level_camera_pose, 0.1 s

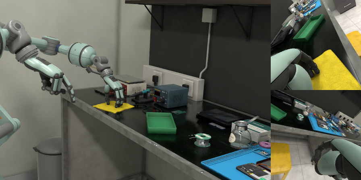R -240 268 946, 1 100 0, 99 -1 -10, 0, tips 33 78 94, 29 109 121, 5 40 64, -10 38 59. L -93 443 1539, -1 100 0, -78 0 63, 45, tips 15 -17 125, 24 -77 125, 6 -77 125, -10 -40 66. Camera 460, 1 23 97, 100 -4 0
R440567486501600500599499490000t500500500i500500500m500500500r500500500 L477611635499600500422500563045t500500500i500500500m500500500r500500500

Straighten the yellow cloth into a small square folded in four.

L477612635499600500422499563045t500500499i500499500
